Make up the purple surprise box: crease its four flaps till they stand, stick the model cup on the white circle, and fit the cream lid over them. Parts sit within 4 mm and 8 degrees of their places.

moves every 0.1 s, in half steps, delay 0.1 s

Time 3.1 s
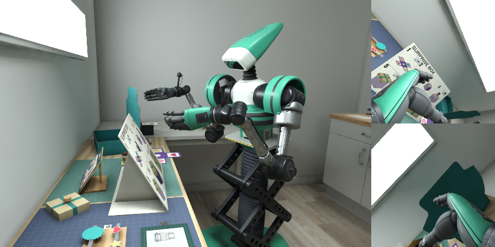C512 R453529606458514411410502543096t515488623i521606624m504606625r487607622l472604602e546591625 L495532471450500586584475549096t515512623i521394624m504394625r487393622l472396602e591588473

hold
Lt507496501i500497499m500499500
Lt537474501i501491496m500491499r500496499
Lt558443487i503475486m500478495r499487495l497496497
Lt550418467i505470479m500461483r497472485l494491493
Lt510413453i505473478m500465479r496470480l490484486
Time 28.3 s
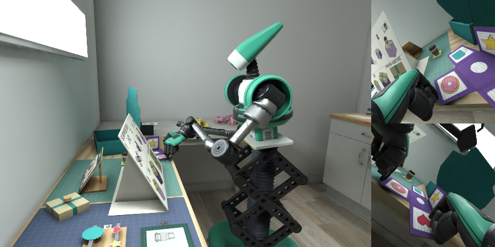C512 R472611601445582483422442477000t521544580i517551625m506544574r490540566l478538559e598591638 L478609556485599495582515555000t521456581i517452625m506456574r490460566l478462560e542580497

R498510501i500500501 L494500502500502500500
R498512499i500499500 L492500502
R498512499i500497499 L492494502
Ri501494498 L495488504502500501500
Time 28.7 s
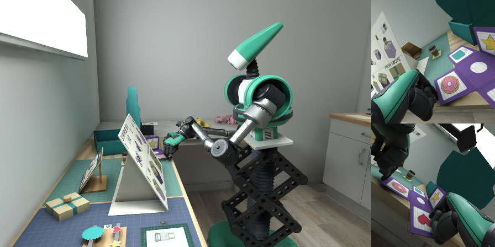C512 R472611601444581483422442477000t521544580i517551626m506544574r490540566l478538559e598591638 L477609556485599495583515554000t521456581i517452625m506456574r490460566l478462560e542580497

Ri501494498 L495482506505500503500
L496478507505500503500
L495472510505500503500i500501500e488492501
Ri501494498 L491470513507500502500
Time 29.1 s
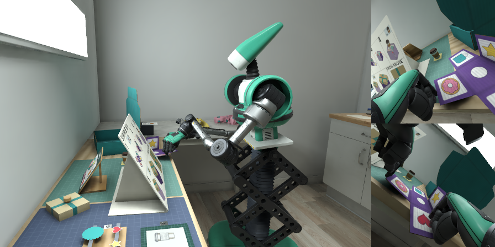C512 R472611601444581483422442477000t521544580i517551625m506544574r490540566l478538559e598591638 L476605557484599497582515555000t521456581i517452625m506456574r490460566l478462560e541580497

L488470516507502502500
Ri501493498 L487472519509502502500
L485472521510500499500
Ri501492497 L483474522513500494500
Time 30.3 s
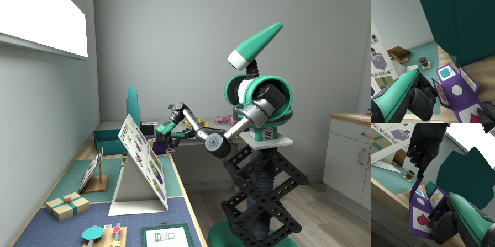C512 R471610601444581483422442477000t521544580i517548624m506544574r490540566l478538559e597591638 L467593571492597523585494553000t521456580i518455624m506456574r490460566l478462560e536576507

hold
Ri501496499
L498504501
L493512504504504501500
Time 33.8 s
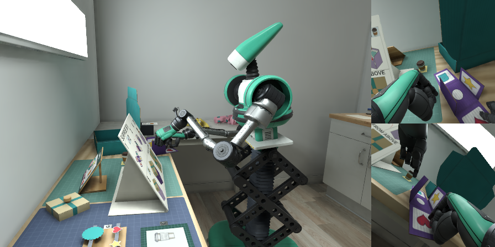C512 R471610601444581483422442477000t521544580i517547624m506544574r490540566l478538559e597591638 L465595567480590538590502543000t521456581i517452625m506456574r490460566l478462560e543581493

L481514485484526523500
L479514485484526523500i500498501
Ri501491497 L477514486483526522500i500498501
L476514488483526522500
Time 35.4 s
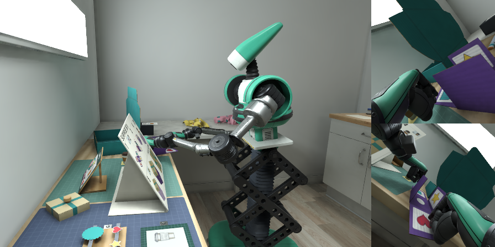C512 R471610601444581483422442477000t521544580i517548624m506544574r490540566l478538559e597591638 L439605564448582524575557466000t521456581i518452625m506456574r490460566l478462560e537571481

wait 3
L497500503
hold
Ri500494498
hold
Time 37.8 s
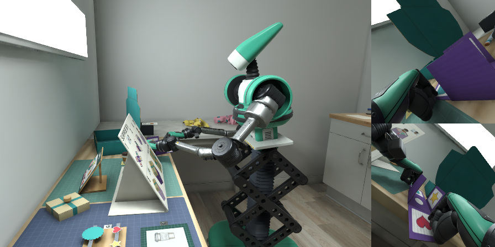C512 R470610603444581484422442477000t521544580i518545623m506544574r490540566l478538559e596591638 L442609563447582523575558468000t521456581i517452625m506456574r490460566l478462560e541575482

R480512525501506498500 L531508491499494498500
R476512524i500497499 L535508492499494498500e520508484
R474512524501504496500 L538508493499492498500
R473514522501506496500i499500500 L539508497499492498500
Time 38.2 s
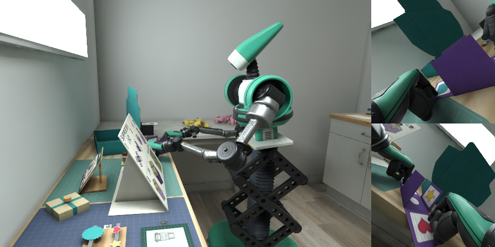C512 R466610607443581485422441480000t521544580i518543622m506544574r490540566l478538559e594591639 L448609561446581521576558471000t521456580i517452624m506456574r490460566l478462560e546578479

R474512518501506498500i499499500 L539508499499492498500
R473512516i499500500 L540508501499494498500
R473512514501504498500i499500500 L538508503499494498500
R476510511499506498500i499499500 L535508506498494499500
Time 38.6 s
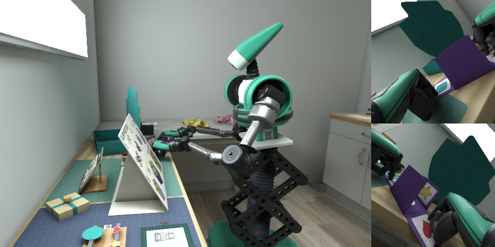C512 R461610610444582487420442482000t521544580i518544623m506544574r490540566l478538559e589592639 L456609561445581518578558475000t521456580i517452624m506456574r490460566l478462560e551581478

R479510508i499500500 L531508507499494498500i500500499
R483510507i499501500 L527508507499496498500
R485510505501502498500i498503501 L521508506499496498500
R488510503i499502500 L514508506
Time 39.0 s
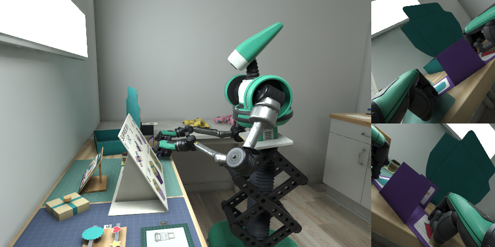C512 R458610612443581488420442484000t521544580i518545623m506544574r490540566l478538559e586593637 L463610562444582516579558478000t521456580i517452625m506456574r490460566l478462560e555583478

R491508505i499501500 L509506503
R495502504i498502501 L507500502e496496495
R497494505501502496500i499501500 L502492499499500496500i500500499
R500482513502506485500i499499500 L489480493495496485500
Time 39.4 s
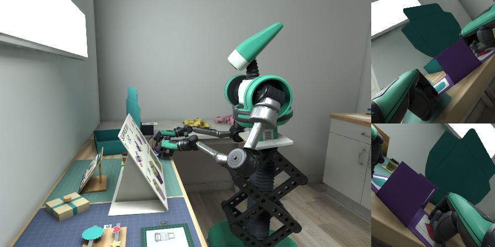C512 R456610612443582489420442484000t521544580i517546624m506544574r490540566l478538559e585593637 L465610563444582515579558479000t521456580i517452625m506456574r490460566l478462560e556584478

R504470522502512472500i499501500 L481472487494492473500
R507466525502514464500i499502501 L479468485494492464500i500499500
R508468527501516462500 L481474485493492462500
R506472527501516462500i500501500 L479478485493492462500i500499500
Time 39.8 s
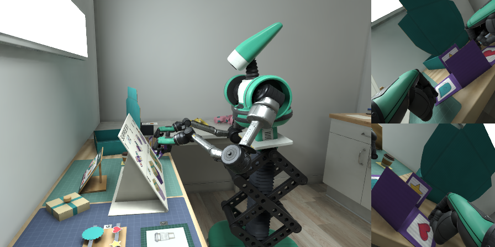C512 R457606616458590493410457490000t521544580i517547624m506544574r490540566l478538559e580594634 L463605561458590510588543481000t521456580i518454624m506456574r490460566l478462560e549580479

R506478527503514462500 L479480485493490462500i500499500
R506480527503514462500 L478482483491490463500e449468525
R508484527503514462500 L478484483491492463500i499497501
R508486527503514462500 L477484484493492462500
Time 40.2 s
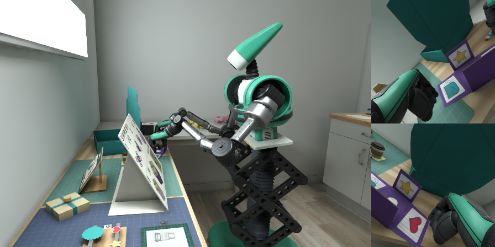C512 R459601621480598497402480498000t521544580i517548624m506544574r490540566l478538559e567593634 L460601558480598505597520485000t521456580i518455623m506456574r490460566l478462560e539574483

R505486526502514464500 L479486485494492464500i500498501
R503492516501508477500 L489490491496494478500
L497496497i500498501
R502498499501500498500
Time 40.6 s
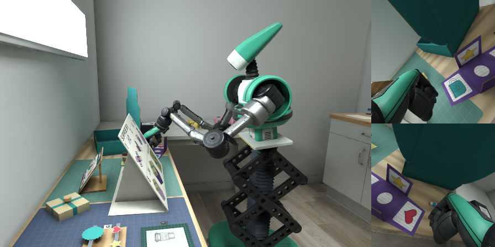C512 R462598627506600499401506509000t521544580i517548624m506544574r490540566l478538559e556590635 L456598554507600499599493491000t521456581i518453624m506456574r490460566l478462560e531568489

R502498499
L500500500500500500500
hold
hold
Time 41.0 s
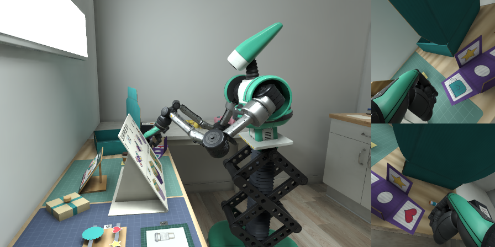C512 R462598627507600500401507509000t521544580i517548624m506544574r490540566l478538559e555590635 L456598554507600499599493491000t521456581i518453624m506456574r490460566l478462560e531568490

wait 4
L502500499
hold
hold
hold
R508522506498504501500 L499516502500502500500
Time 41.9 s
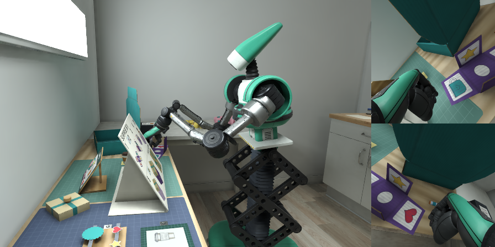C512 R462598627507600500401507509000t521544580i517548624m506544574r490540566l478538559e555590635 L456598554507600499599493491000t521456581i518453624m506456574r490460566l478462560e531568490

R513542509498506501500 L497534505500506500500
R511550507 L499542504
R505542503500502500500 L501538502
R502532499 L500532500
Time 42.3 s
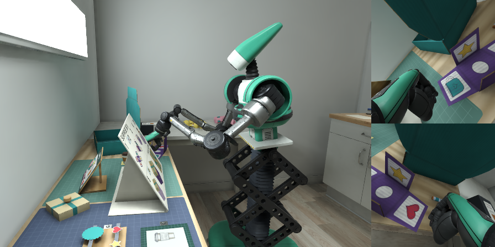C512 R463605628507600499401507511000t521544580i517548624m506544574r490540566l478538559e560591635 L456604555507600499599493488000t521456581i518453624m506456574r490460566l478462560e532570490

R499520498 L500522500
R498510494 L502510506
R500508487i499504502 L502504514
R501506481i499504502 L503504518
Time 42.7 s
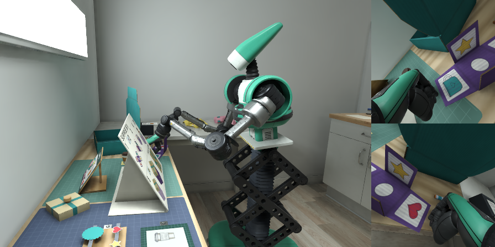C512 R463609628507600499401507512000t521544580i517547624m506544574r490540566l478538559e562592635 L456609555507600499599493488000t521456581i518453624m506456574r490460566l478462560e533571490

R499506482i499503501 L501504516
R498508486i500501500 L501504510i499498501
Li499497501
R499506488
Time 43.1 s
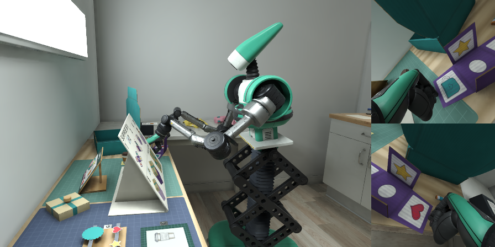C512 R463609626507600500401507513000t521544580i518546624m506544574r490540566l478538559e561592634 L456609557507600498599493489000t521456581i517454624m506456574r490460566l478462560e533571492

Li499497501
Li499496501
R499504490 L500500508
R500504492i500503501 L500494508
R500504494 L501488510i499495501
L501480510i499495501
L501472512506502498500
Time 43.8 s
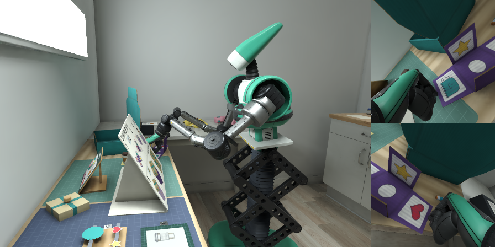C512 R463609626507600499401507512000t521544580i518545624m506544574r490540566l478538559e561592634 L456608557507600498599493489000t521456580i517452624m506456574r490460566l478462560e533571492

Ri499504501 L502466514510502499500
L503464518512500499500
Ri499504501 L504464522512500499500i499498501e492490500
Ri499505502 L504464528512502499500
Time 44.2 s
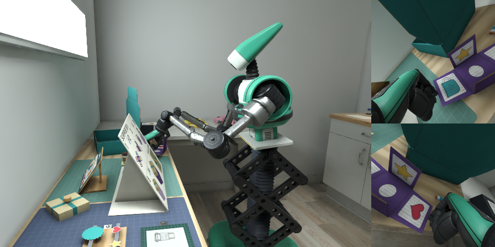C512 R463609626507600499401507512000t521544580i518546624m506544574r490540566l478538559e561592634 L456602558507600503599493489000t521456581i517451625m506456574r490460566l478462560e532570492

L505466532514502498500
Ri499505502 L507470538514502498500
L506474540512502497500
Ri499505501 L507480544512502497500
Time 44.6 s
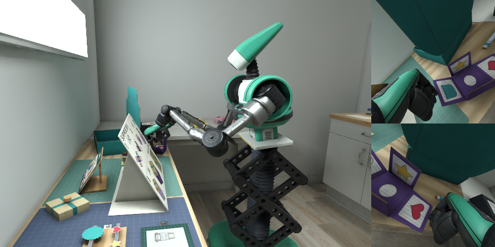C512 R464609626507600499401507512000t521544580i517547624m506544574r490540566l478538559e561592634 L457595563508599511599494488000t521456581i517450625m506456574r490460566l478462560e530568493

Ri499504501 L507488546512500497500i500499500
Ri499503501 L504500543512500499500
Ri499504502 L502512535512500499500i500501500
Ri499503501 L502526522510500499500
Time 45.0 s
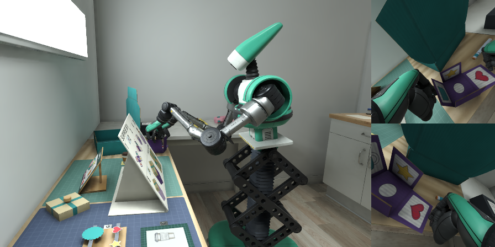C512 R463609626507600499401507512000t521544580i517547624m506544574r490540566l478538559e561592634 L458591573510598519599493487000t521456581i517450625m506456574r490460566l478462560e529569498

L502534514508500500500
Ri499505502 L501534512510500499500i500502500
Ri499506502 L501528512514500498500i500502499
L501524512520500498500
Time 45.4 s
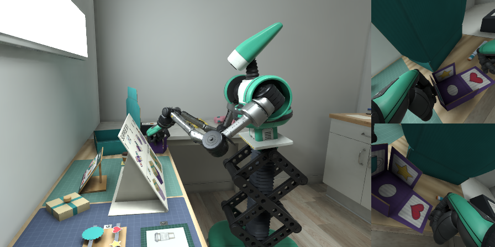C512 R463609626507600499401507512000t521544580i517546624m506544574r490540566l478538559e561592634 L459596577510596525599493486000t521456581i517450625m506456574r490460566l478462560e532572500

L501524512524500497500i500501500
L500526513528500496500
L500526513528500496500i500501500
L501528510518500499500i500499500
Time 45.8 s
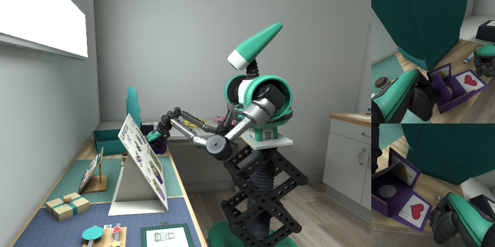C512 R463609626507600499401507512000t521544580i517548624m506544574r490540566l478538559e561592634 L459602580512590542599493485000t521456581i517453624m506456574r490460566l478462560e536576499

L501528510
L501526510
L500522506
L501514502
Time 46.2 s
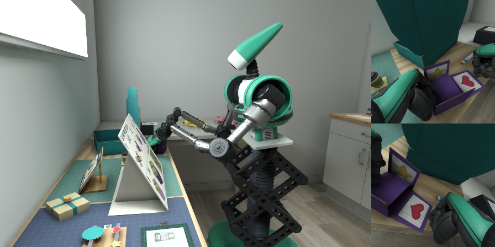C512 R463609626507600499401507512000t521544580i517548624m506544574r490540566l478538559e561592634 L459607583513586549599494485000t521456580i518455624m506456574r490460566l478462560e539579499

Ri499506502
Li499494502
Li499496501
hold
L499508498i499496501
L499502488
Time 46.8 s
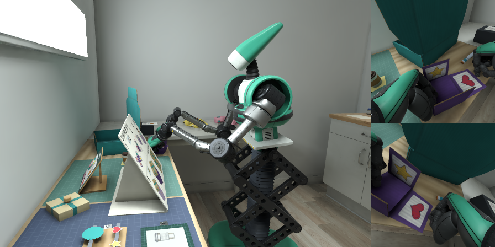C512 R464609626507600499401507512000t521544580i517548625m506544574r490540566l478538559e561592634 L459608583512586549599495485000t521456580i518455624m506456574r490460566l478462560e540579499

L498498478
L495500476496500499500i499495502
R499506496 L496506480492500500500i499495502
R498506492 L496510487490500501500i499494502
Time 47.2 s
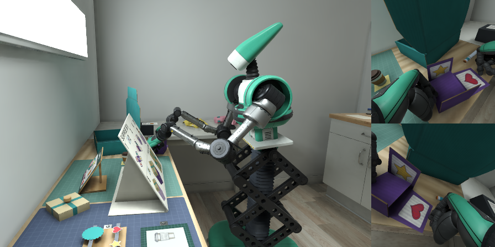C512 R464609626507600499401507512000t521544580i517548625m506544574r490540566l478538559e561592634 L459608579513587548599494485000t521456580i517454624m506456574r490460566l478462560e540579497

R499506488 L497512490490500501500
R499506488 L498512492
R499506488
Ri500503501
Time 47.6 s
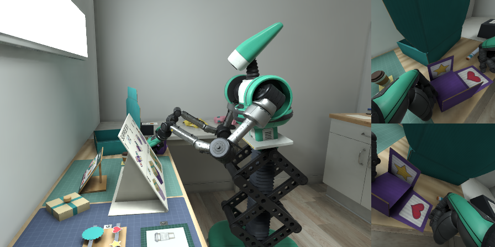C512 R463609624506600499401506512000t521544580i517550625m506544574r490540566l478538559e561592633 L458608577511589543599495485000t521456581i517453624m506456574r490460566l478462560e539578497

Li498494502
R498506494
Ri500502500
Ri500501500 Li498493502
R498504492i500501500
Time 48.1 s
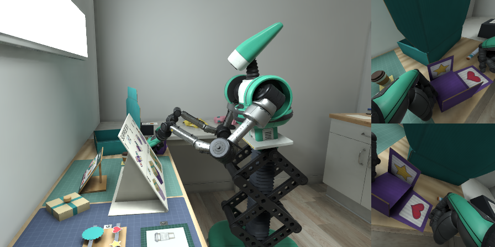C512 R463609624506600499401506512000t521544580i517550625m506544574r490540566l478538559e561592633 L458608577512590543599494485000t521456581i517453624m506456574r490460566l478462560e539578497

R498498492i499505502
R500492492i500499500 Li498492502
R497484490
R497476490496500501500i501494498
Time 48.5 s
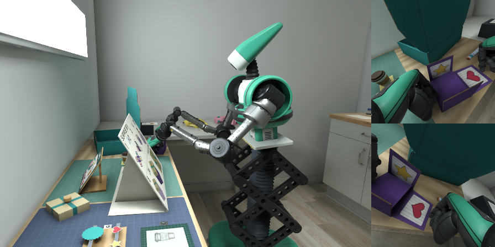C512 R463608624507600499401507512000t521544580i516553626m506544574r490540566l478538559e560592633 L458609577512590543599494485000t521456580i517454624m506456574r490460566l478462560e539578497

R499470488492498500500 Li498491503
R499466484490498501500i501495498
R498466480488498501500 Li498490503
R496466474485498500500 Li498492502
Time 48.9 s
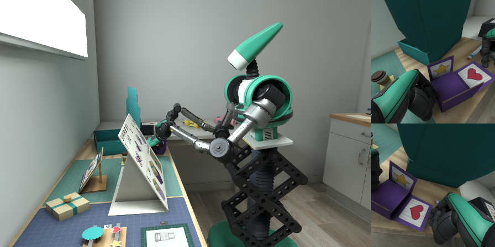C512 R463601622506600495401506512000t521544580i517550625m506544574r490540566l478538559e558591632 L458608576511590543599494485000t521456581i517453624m506456574r490460566l478462560e539578496

R495468470485498500500i500502501e483494499 Li498493502
R495470468487500500500i500498499e484492509 Li498492502
R496474464487500500500i500501500e485494505
R496478457490498501500i500499499
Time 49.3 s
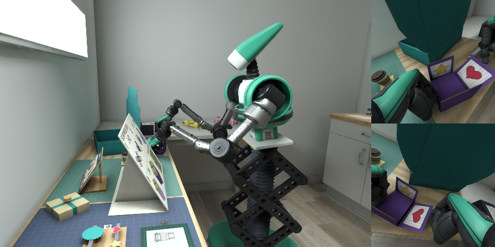C512 R462594617505599486401507512000t521544580i517547624m506544574r490540566l478538559e555590632 L458608576511590543599495485000t521456581i517452624m506456574r490460566l478462560e539578496

R495484454490498501500i501497499
R496502457487500500500i500501500e498500492
R494512466485500500500i501495499e505500509
R496512480i500498500e507500510
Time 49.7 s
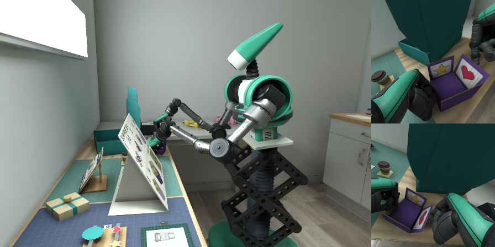C512 R461592607504597478401507511000t521544580i518546623m506544574r490540566l478538559e552590630 L458608576511590543599495485000t521456581i517452624m506456574r490460566l478462560e539578496

R498504494i500496498
Ri501496498
hold
Ri501496499
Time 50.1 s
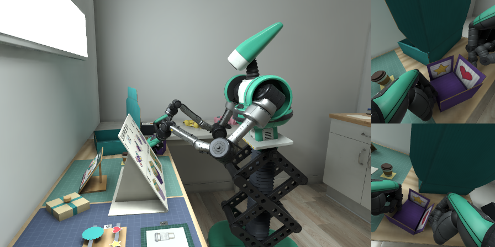C512 R461593606504597475401507510000t521544580i519541622m506544574r490540566l478538559e553590632 L458608576511590543599495485000t521456581i517452625m506456574r490460566l478462560e539578496

hold
Ri500498499
R499502502i499499499
Li498491502
Ri499502501
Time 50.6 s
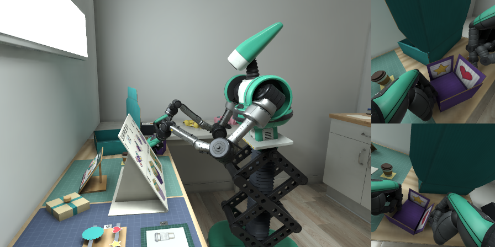C512 R461593606504597475401507510000t521543580i519539621m506544574r490540566l478538559e553590632 L458608576511590543599495485000t521456581i517452625m506456574r490460566l478462560e539578496

Ri499505503
Ri499506503
Ri499505502 Li498490503
hold
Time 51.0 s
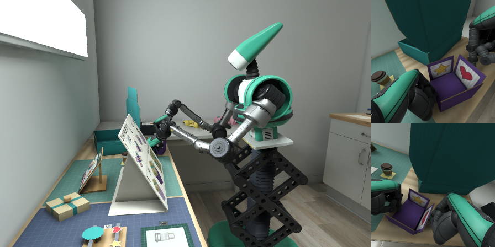C512 R461593606504597475401507510000t521544580i518545623m506544574r490540566l478538559e553590632 L458608576511590543599495485000t521456580i517453624m506456574r490460566l478462560e539578496

R498508499498500501500 L502510499
R496520495494500502500 L502508493i498492502
R497528490490500501500i500501500 L501508489
R497526490486500502500 L498508486i498493502
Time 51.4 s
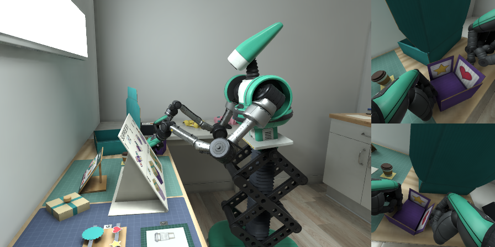C512 R461595606504596473401506510000t521544580i517547624m506544574r490540566l478538559e554590631 L458608576512589543599494485000t521456581i517450625m506456574r490460566l478462560e539578496

R499522490486500502500 L498508486
R499520490488500501500e514504504 L499508490
R497520488488500501500e512502513 L500508494i499494501
R497520488485500500500e514502513 Li499495501e498496494
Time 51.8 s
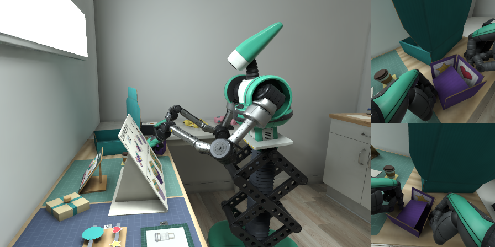C512 R461600603503593464401506509000t521544580i518545624m506544574r490540566l478538559e558592630 L458608574512589543599494485000t521456581i516447626m506456574r490460566l478462560e540578495

R499520488482500501500i499503501e518504503 Li499497501
R499522490478500502500i499504501 Li499499500
R499526490482500501500 Li500499500
R497526488i499504501 Li499498500
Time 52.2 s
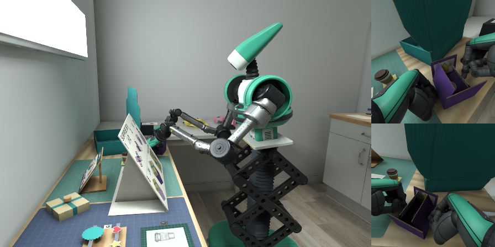C512 R460604600502588453401506509000t521544580i518546624m506544574r490540566l478538559e561593631 L458608574512589543599494485000t521456581i516447626m506456574r490460566l478462560e539578494

R499526490498500501500 Li499500500
R500524492i499505502e509500508 Li500501500
R499518496e506498513
Ri499505502 Li500501500
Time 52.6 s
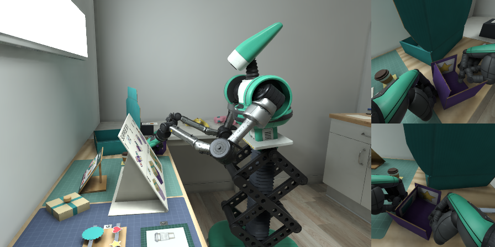C512 R460609598501586449401506508000t521544580i517546624m506544574r490540566l478538559e563593631 L458608574512589543599495485000t521456581i516448626m506456574r490460566l478462560e539578494

Ri499506502
Ri499507502 Li500502499
Ri499506502 Li500504499
Ri499507502 Li500503499
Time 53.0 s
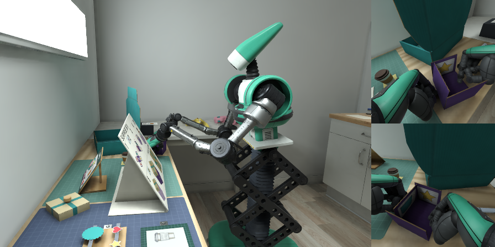C512 R460609598501586449401506508000t521544580i518546624m506544574r490540566l478538559e563593632 L458608573512590543599494485000t521456581i517449625m506456574r490460566l478462560e539578494

Ri499508502 Li500504499
hold
Li500503499
Ri498508502
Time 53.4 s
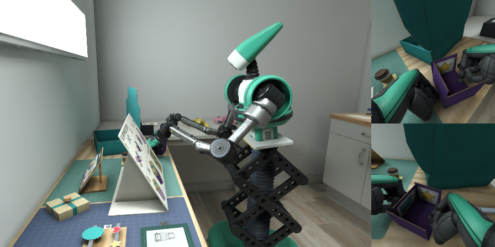C512 R460609598501586449401506508000t521544580i518546624m506544574r490540566l478538559e564593632 L458609573512590543599494485000t521456581i517453624m506456574r490460566l478462560e539578494

R501488510i498509502e497496520 L498496494496500499500
R504456526e491490532 L497484484490500501500
R505428544504500501500i498509502 L496462472482500501500i500499500
R507422558512500499500i500501500 L497444463474500504500
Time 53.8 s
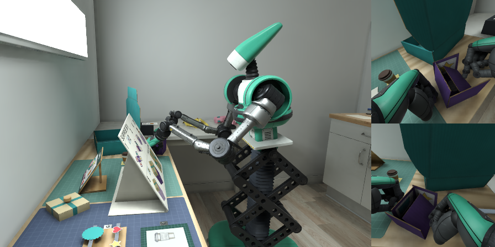C512 R460603602501586450401506509000t521544580i517550625m506544574r490540566l478538559e563592635 L458607571512592538599494485000t521456580i517454624m506456574r490460566l478462560e539577493

R510438562520500496500i500498500 L496438459474500504500
R508460556526500496500 L494440460482500501500
R506480548528500496500 L494450464490500501500
R504488543528500496500 L495462470i500498501
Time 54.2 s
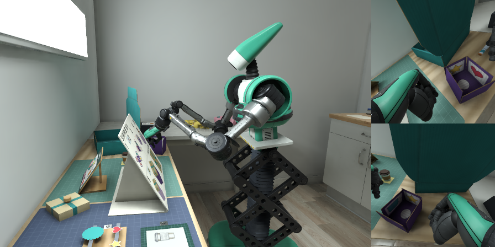C512 R462592615502593463401506510000t521544580i517548624m506544574r490540566l478538559e558588643 L457594562510597524599493487000t521456580i518455624m506456574r490460566l478462560e534572490

R504494528522500498500 L498476480
R501496512i500499500
Li499499500
R500500500 L501500502
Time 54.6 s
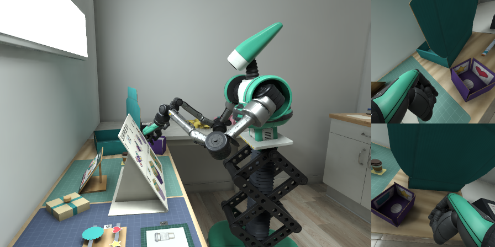C512 R463591620504597475401506511000t521544580i517548625m506544574r490540566l478538559e556585648 L456590559509597523599494487000t521456581i518453624m506456574r490460566l478462560e533570488

hold
hold
Li500498501
hold
hold
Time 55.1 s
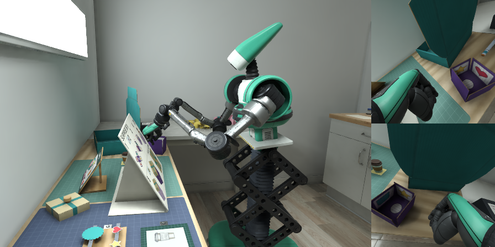C512 R463591620504597475401506511000t521544580i517547624m506544574r490540566l478538559e556585648 L456590559510597523599493487000t521456580i518454624m506456574r490460566l478462560e533570488

R502500499
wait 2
R502498499500498500500 L501498502
R507494504502490506500 L501488518496500499500
R512488513503480512500 L501478537490502501500
